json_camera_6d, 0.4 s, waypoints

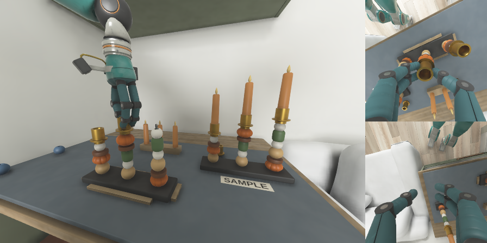R 254 -57 46, 1 98 19, -91 -7 41, 34, tips 0 -26 146, 12 25 147, -12 25 147. L -148 -3 309, 0 98 19, -74 -13 66, 21, tips 0 19 145, 12 -20 146, -12 -18 146. Base. Head 46 11. Camera 247, 0 -98 -19
{"right": {"position": [0.254, -0.057, 0.046], "rotation": [-0.416, 0.179, -0.892, -0.909, -0.070, 0.410], "gripper": 0.034, "thumb": [0.000, -0.026, 0.146], "index": [0.012, 0.025, 0.147], "middle": [-0.012, 0.025, 0.147]}, "left": {"position": [-0.148, -0.003, 0.309], "rotation": [-0.676, 0.139, -0.724, -0.737, -0.125, 0.664], "gripper": 0.021, "thumb": [0.000, 0.019, 0.145], "index": [0.012, -0.020, 0.146], "middle": [-0.012, -0.018, 0.146]}, "base": [0.000, 0.000, 0.000], "head": [0.800, 0.193]}

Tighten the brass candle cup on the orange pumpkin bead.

{"right": {"position": [0.253, -0.057, 0.045], "rotation": [-0.416, 0.179, -0.892, -0.909, -0.070, 0.410], "gripper": 0.034, "thumb": [0.000, -0.026, 0.145], "index": [0.012, 0.025, 0.147], "middle": [-0.012, 0.025, 0.146]}, "left": {"position": [-0.147, -0.003, 0.309], "rotation": [-0.999, -0.003, 0.042, 0.042, -0.182, 0.982], "gripper": 0.005, "thumb": [0.000, -0.009, 0.131], "index": [0.012, 0.004, 0.136], "middle": [-0.012, 0.005, 0.137]}, "base": [0.000, 0.000, 0.000], "head": [0.800, 0.193]}
